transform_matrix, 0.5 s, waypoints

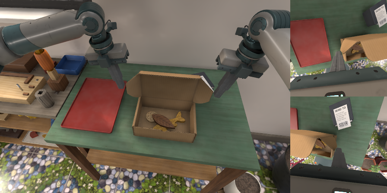R 739 -150 198, -5 17 -98, 28 -94 -18, 0. L 637 196 198, 5 -17 -98, 28 -95 18, 0. Camera 275 -91 665, 57 29 -77, 42 -91 -3
right matrix: 0.959 0.279 -0.054 0.739 0.284 -0.944 0.171 -0.150 -0.003 -0.179 -0.984 0.198; gripper: 0.000
left matrix: 0.960 0.275 0.053 0.637 0.280 -0.945 -0.167 0.196 0.004 0.175 -0.985 0.198; gripper: 0.000

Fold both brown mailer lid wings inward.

right matrix: 0.959 0.279 -0.050 0.765 0.284 -0.944 0.166 -0.151 -0.001 -0.173 -0.985 0.208
left matrix: 0.960 0.275 0.050 0.659 0.279 -0.946 -0.166 0.211 0.002 0.173 -0.985 0.208
